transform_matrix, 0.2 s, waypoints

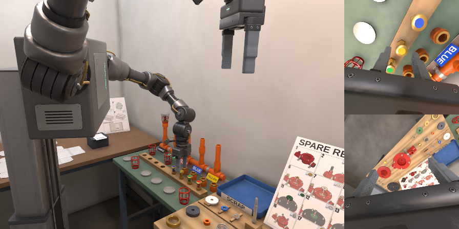R 461 -345 641, 0 0 -100, 0 100 0, 110. L 461 311 78, 0 0 -100, 69 72 0, 46. Base. Camera 268 -837 668, 12 96 -25, 99 -12 1
right matrix: -1.000 0.000 0.000 0.461 0.000 1.000 0.000 -0.345 0.000 0.000 -1.000 0.641; gripper: 0.110
left matrix: -0.722 0.692 0.002 0.461 0.692 0.722 0.000 0.311 -0.001 0.001 -1.000 0.078; gripper: 0.046
base: 0.000 0.000 0.000

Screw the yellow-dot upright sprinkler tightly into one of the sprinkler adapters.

right matrix: -1.000 0.000 0.000 0.460 0.000 1.000 0.000 -0.344 0.000 0.000 -1.000 0.641
left matrix: -0.716 0.698 0.001 0.461 0.698 0.716 0.006 0.311 0.003 0.005 -1.000 0.038
